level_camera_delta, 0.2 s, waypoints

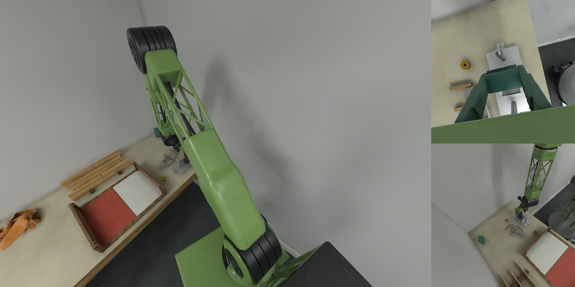R -202 771 741, 29 89 36, 78 0 -62, 52. Camera 882, 0 68 73, 100 0 0

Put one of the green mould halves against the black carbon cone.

R498512499500500500490
